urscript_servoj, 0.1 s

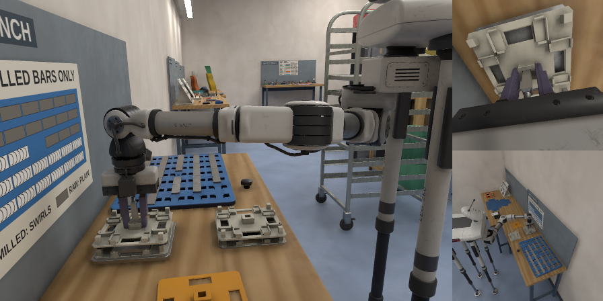R joints -65 99 93 71 81 90 71, 782 307 54, 0 0 -100, -97 -24 0, 27. Torso joints 578. Base. Camera 462 926 377, 17 -95 -24, -99 -17 -3
servoj([-1.1429, 1.7249, 1.6219, 1.2463, 1.4051, 1.5709, 1.2306])
rq_move(192)
set_torso([0.578])
set_base([0.000, 0.000, 0.0000])

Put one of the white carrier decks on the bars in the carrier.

servoj([-1.1444, 1.7169, 1.6282, 1.2507, 1.4124, 1.5617, 1.2279])
rq_move(213)
set_base([0.000, 0.000, 0.0001])
